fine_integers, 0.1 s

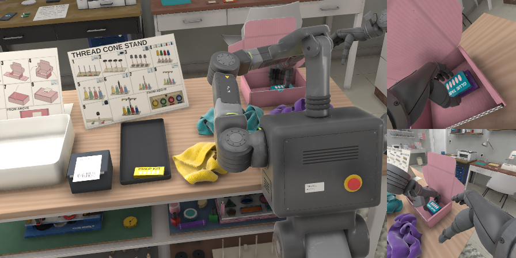R 610 -245 174, -15 57 -81, 89 43 14, 96, tips 15 -12 123, 21 104 125, 4 107 125, -13 107 122, -28 104 102. L 647 -74 41, -1 6 -100, -100 -1 1, 59, tips 15 -9 124, 21 -84 126, 4 -84 125, -13 -84 121, -27 -86 109. Base. Camera -812 390 856, 83 -5 -56, -10 -99 -5
61035,-24469,17405,-13511,-22624,-5972,9600,1465,-1227,12274,2097,10411,12476,359,10662,12546,-1252,10672,12176,-2811,10421,10232,64666,-7445,4142,-22090,21785,781,5945,1499,-931,12419,2140,-8377,12563,383,-8375,12547,-1302,-8427,12142,-2723,-8597,10918,0,0,0

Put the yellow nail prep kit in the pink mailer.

61017,-24465,17414,-13510,-22625,-5975,9600,1468,-1239,12345,2098,10603,12453,364,10683,12544,-1250,10667,12180,-2850,10435,10194,64356,-7009,9168,-22111,21807,702,5894,1484,-919,12419,2146,-8399,12563,384,-8436,12543,-1299,-8383,12141,-2722,-8592,10920,2,-3,-4
